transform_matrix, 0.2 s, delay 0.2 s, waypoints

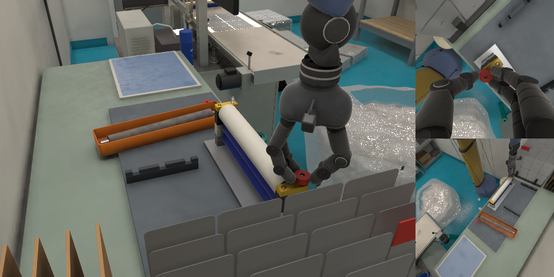R 615 -327 1030, 0 0 -100, 60 -80 0, 20, tips 0 -22 177, 15 21 178, -15 20 178. Base. Camera 1008 55 1442, -39 -74 -54, -88 47 -2
matrix: 0.798 0.603 0.005 0.615 0.603 -0.798 -0.001 -0.327 0.003 0.003 -1.000 1.030; gripper: 0.020; thumb: 0.000 -0.022 0.177; index: 0.015 0.021 0.178; middle: -0.015 0.020 0.178
base: 0.000 0.000 0.000

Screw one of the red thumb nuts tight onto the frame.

matrix: 0.869 0.495 0.003 0.615 0.495 -0.869 0.000 -0.327 0.003 0.001 -1.000 1.030; gripper: 0.017; thumb: 0.000 -0.021 0.176; index: 0.015 0.017 0.178; middle: -0.015 0.017 0.178
